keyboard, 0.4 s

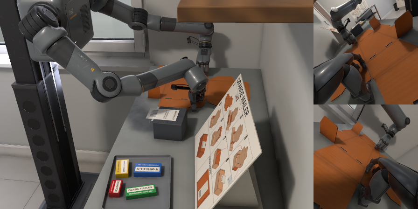R 125 777 1310, 1 100 7, 18 -7 98, 27, tips 17 16 107, 27 76 109, 6 44 75, -13 40 66. L 183 777 1608, -1 100 -6, 19 6 98, 27, tips 17 -16 107, 27 -75 109, 6 -44 75, -13 -40 66. Base. Camera 778, -3 50 86, 100 5 0

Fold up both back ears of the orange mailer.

R> d4 r1 w12 e1 L> r3 s10
